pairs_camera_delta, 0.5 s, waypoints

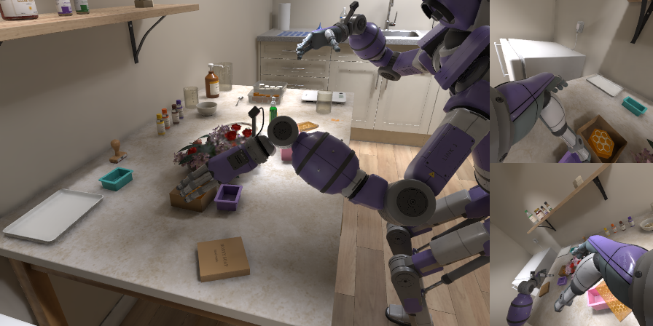R 234 -362 1063, -22 73 -64, -96 -7 26, 96, tips 15 -12 123, 21 106 124, 4 106 125, -13 107 122. L -98 39 803, -56 45 70, 64 -30 71, 96, tips 15 29 114, 21 -121 115, 4 -122 116, -12 -121 112. Camera 526, -2 -88 -47

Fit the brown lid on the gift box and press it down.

R: position x=+0 y=+0 z=+0 | L: position x=+31 y=+36 z=-57 rotation rx=+4.1 ry=-23.5 rz=-6.6 thumb thumb_x=+0 thumb_y=-7 thumb_z=+4 index index_x=+0 index_y=+6 index_z=+4 middle middle_x=+0 middle_y=+6 middle_z=+5 ring ring_x=+0 ring_y=+6 ring_z=+4
